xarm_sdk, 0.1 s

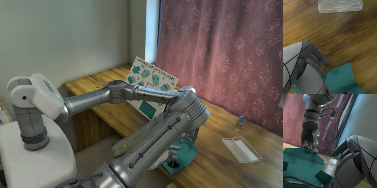R 529 -75 842, 70 5 -71, 69 -28 67, 73, tips 9 -10 133, 16 111 135, 7 47 80, -11 44 72. L 667 -53 833, -60 -29 -75, -79 3 62, 46, tips 12 -8 133, 16 -94 134, 7 -47 80, -11 -43 71. Base. Camera 13 -552 1565, 51 69 -51, 81 -59 2
right.set_servo_cartesian([528.6, -75.5, 841.9, 136.7, -13.4, 79.9])
right.set_gripper_position(596)
right.move_thumb(8.7, -10.3, 132.9)
right.move_index(16.4, 110.6, 134.8)
right.move_middle(6.9, 46.7, 80.3)
right.move_ring(-10.7, 43.6, 71.7)
left.set_servo_cartesian([666.6, -53.2, 832.7, 140.7, -14.0, -80.8])
left.set_gripper_position(379)
left.move_thumb(11.7, -8.0, 133.4)
left.move_index(16.0, -94.0, 134.5)
left.move_middle(6.6, -46.9, 80.1)
left.move_ring(-10.7, -43.5, 71.4)
base.move(0.0, 0.0, 0.0)

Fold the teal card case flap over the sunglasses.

right.set_servo_cartesian([529.1, -77.6, 840.8, 136.7, -13.0, 79.4])
right.set_gripper_position(595)
right.move_thumb(8.9, -10.3, 132.9)
right.move_index(16.4, 112.3, 134.6)
right.move_middle(6.2, 46.6, 80.7)
right.move_ring(-10.7, 43.6, 71.8)
left.set_servo_cartesian([667.5, -54.9, 831.6, 140.5, -13.9, -80.8])
left.set_gripper_position(378)
left.move_thumb(11.3, -8.6, 133.2)
left.move_index(16.1, -93.0, 133.9)
left.move_middle(6.6, -46.9, 80.3)
left.move_ring(-10.9, -43.5, 71.6)
base.move(0.0, 0.1, 0.0)
